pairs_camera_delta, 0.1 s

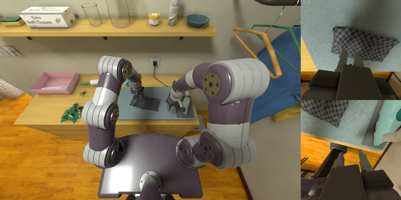R 145 49 676, 0 53 85, 90 -37 23, 46. L -93 -21 827, 1 54 84, 98 16 -11, 24. Base. Head 0 57. Camera 1673, 0 -54 -84

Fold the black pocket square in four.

R: position x=+0 y=+0 z=+0 | L: position x=-20 y=+5 z=+12 rotation rx=-0.1 ry=-1.9 rz=-2.9 | base forward=+0 left=+0 turn_left=+0.0
